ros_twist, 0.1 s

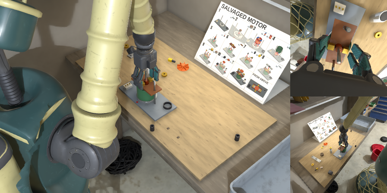R 563 -139 121, 0 -1 -100, 91 -41 0, 72. Base. Camera -371 -651 1068, 62 35 -70, 46 -89 -3

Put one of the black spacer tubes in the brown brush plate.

twist: {linear: {x: 0.002, y: -0.001, z: 0.179}, angular: {x: 0.00, y: 0.00, z: 0.00}}
gripper: {position: 0.072}
cmd_vel: {linear: {x: 0.000, y: 0.000}, angular: {z: 0.00}}
